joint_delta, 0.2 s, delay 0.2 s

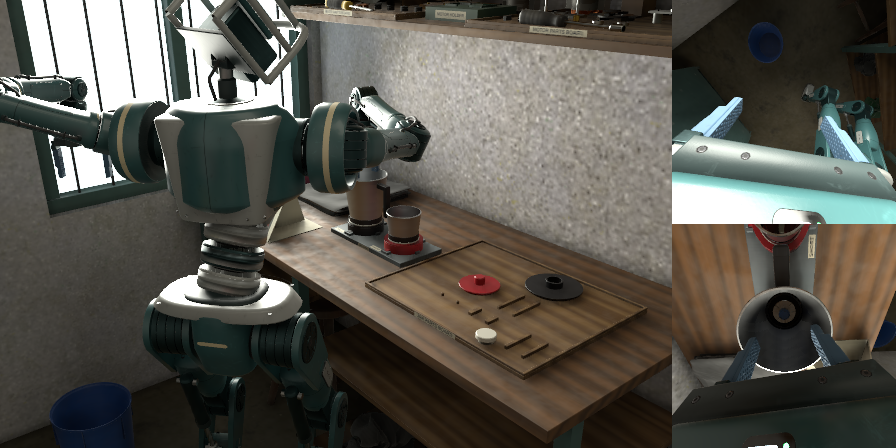R joints 77 20 -66 61 -111 101 156, 591 -160 196, -1 0 -100, -87 50 0, 72. L joints 56 131 -56 129 111 -82 13, 196 476 285, -1 0 -100, 17 -99 0, 110. Torso joints 399. Base. Camera -1211 -536 779, 90 23 -38, 24 -97 -3

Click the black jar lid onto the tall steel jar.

R486634533654534549437488 L500500501499501499500500 B500500500
